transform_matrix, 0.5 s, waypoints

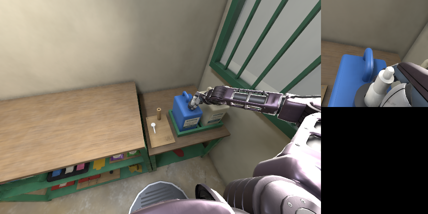R 498 -315 260, 8 36 -93, 90 -43 -9, 44, tips 13 12 104, 21 68 105, 6 70 105, -8 34 48, -18 34 44. Base. Head -14 49. Camera 127 -22 735, 64 -16 -75, -25 -97 0
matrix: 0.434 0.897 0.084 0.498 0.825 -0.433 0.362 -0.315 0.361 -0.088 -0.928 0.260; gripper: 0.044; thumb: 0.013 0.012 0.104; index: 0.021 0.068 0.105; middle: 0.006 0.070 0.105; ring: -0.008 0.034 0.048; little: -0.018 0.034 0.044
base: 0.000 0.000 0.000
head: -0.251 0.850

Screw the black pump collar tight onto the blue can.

matrix: 0.917 0.231 0.324 0.497 0.185 -0.968 0.167 -0.314 0.352 -0.093 -0.931 0.259; gripper: 0.029; thumb: 0.015 0.035 0.099; index: 0.018 0.055 0.103; middle: 0.005 0.057 0.102; ring: -0.008 0.035 0.047; little: -0.018 0.035 0.043
